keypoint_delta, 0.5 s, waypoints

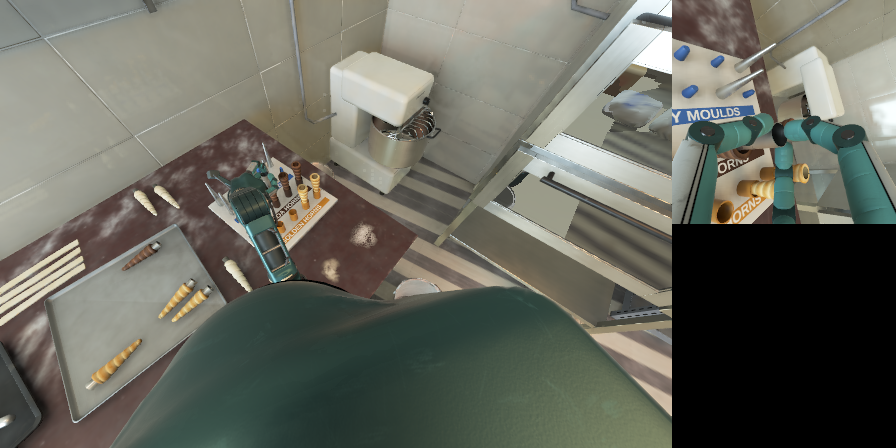R -218 508 472, 10 37 92, 88 -46 9, 17, tips 0 -20 152, 8 5 148, -17 10 152. Base. Camera 1472, 0 86 50, 100 0 0

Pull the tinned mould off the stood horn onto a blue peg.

R455419487516511491491525489t500508497i500500500m510494495 B500500500
